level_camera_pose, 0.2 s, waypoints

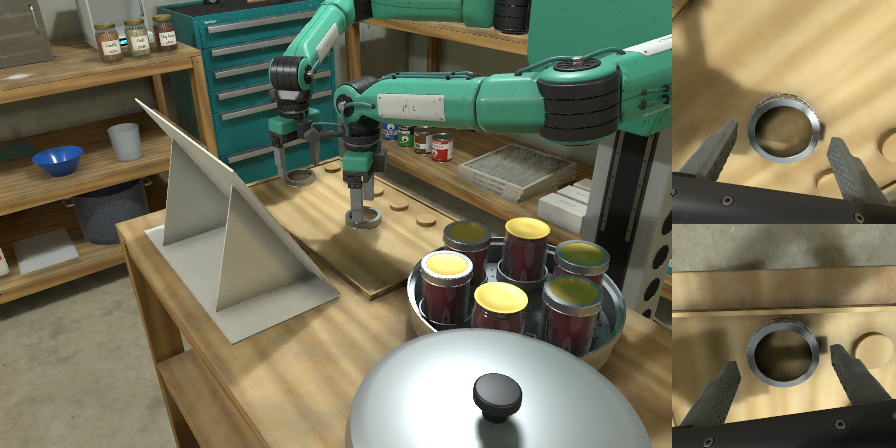R -109 502 1174, 0 100 0, 74 0 67, 84. L 28 503 969, 0 100 0, 26 0 96, 84. Base. Camera 1326, -2 49 87, 100 5 0
R473626543500600500574500567084 L507626492500600500526500596084 B500500500

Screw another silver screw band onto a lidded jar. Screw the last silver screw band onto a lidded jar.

R473631543 L507630492500600499526501596084
